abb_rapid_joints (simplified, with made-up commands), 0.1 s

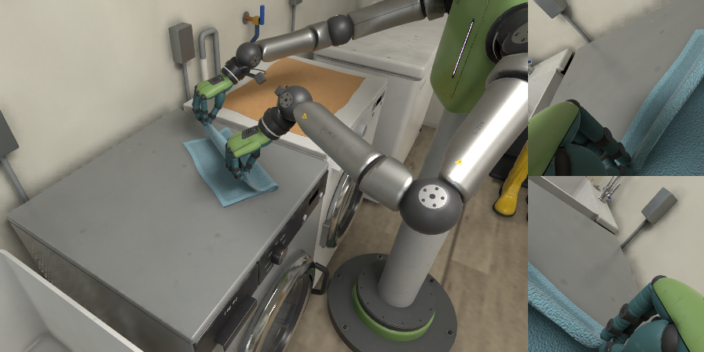R joints 63 16 -68 61 57 -35 2, 735 7 70, 25 16 -95, 73 61 30, 0, tips 16 35 125, 22 50 126, 5 49 125, -13 47 122, -28 49 110. L joints 46 43 -53 104 27 -77 57, 597 221 71, 6 1 -100, -99 -13 -6, 0, tips 15 -36 125, 21 -51 126, 3 -49 125, -13 -47 122, -28 -49 109. Camera 486 904 634, 6 -76 -65, -100 -9 1
T_ROB_R: MoveAbsJ [62.8,15.6,-67.5,61.2,56.7,-35.0,2.3], v10, fine, tool0;
T_ROB_R: g_MoveTo 0.0;
T_ROB_R: Set_thumb [15.9,35.2,125.3];
T_ROB_R: Set_index [21.6,50.1,125.6];
T_ROB_R: Set_middle [5.4,49.4,125.4];
T_ROB_R: Set_ring [-12.5,46.5,122.0];
T_ROB_R: Set_little [-28.0,48.6,109.6];
T_ROB_L: MoveAbsJ [45.7,43.1,-53.2,104.1,27.2,-76.6,56.7], v10, fine, tool0;
T_ROB_L: g_MoveTo 0.0;
T_ROB_L: Set_thumb [14.8,-36.3,124.7];
T_ROB_L: Set_index [21.0,-50.8,125.8];
T_ROB_L: Set_middle [2.7,-49.3,124.9];
T_ROB_L: Set_ring [-12.5,-47.3,121.9];
T_ROB_L: Set_little [-27.6,-48.8,109.4];

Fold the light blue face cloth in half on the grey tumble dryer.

T_ROB_R: MoveAbsJ [62.2,12.3,-67.6,54.5,58.8,-30.8,-2.3], v300, fine, tool0;
T_ROB_R: Set_thumb [21.0,79.3,100.9];
T_ROB_R: Set_index [17.7,24.7,112.3];
T_ROB_R: Set_middle [5.0,37.9,118.7];
T_ROB_R: Set_little [-27.9,48.5,109.6];
T_ROB_L: MoveAbsJ [44.8,42.4,-53.4,99.9,26.2,-72.5,55.4], v200, fine, tool0;
T_ROB_L: g_MoveTo 0.3;
T_ROB_L: Set_thumb [21.3,-78.2,100.3];
T_ROB_L: Set_index [18.6,-25.5,112.7];
T_ROB_L: Set_middle [5.1,-38.8,118.6];
T_ROB_L: Set_ring [-12.5,-47.5,121.9];
T_ROB_L: Set_little [-27.5,-49.6,109.3];
